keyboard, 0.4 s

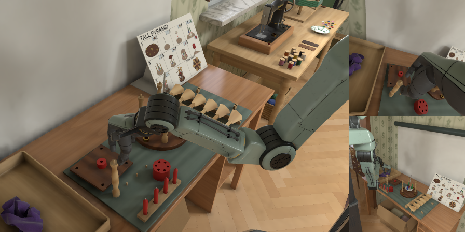R -113 625 599, -17 98 -6, -51 -3 86, 18, tips 19 30 148, 20 82 150, 8 52 89, -13 48 79. Base. Camera 821, 5 62 78, 100 -8 0

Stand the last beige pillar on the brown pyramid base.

> a5 f32 s3 x1 index 0 -1 1
